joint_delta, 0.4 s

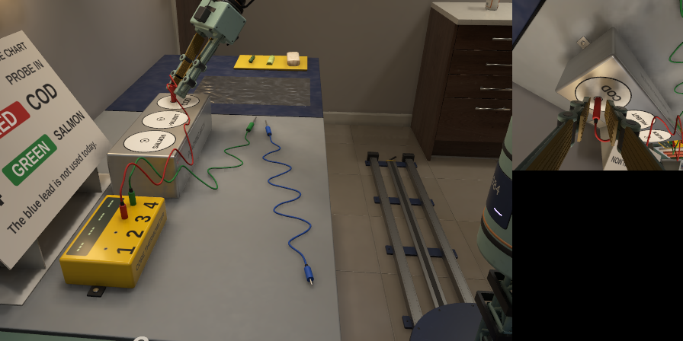R joints 26 46 97 66 42 -122, 927 -204 144, 48 45 -76, -69 72 0, 30. Torso joints 155. Base. Camera 607 932 526, 9 -87 -48, -100 -10 -1

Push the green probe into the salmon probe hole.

R501452531398467566500 B500500500
